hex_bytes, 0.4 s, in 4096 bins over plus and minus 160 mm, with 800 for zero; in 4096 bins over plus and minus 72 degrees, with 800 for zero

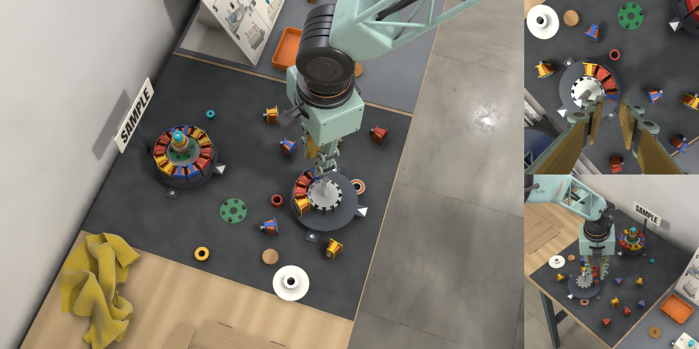R 59 1020 547, -1 100 0, -42 -1 91, 30. Camera 1131, -4 89 45, 100 5 0

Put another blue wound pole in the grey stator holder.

73D9877EA8067F9A35D4F
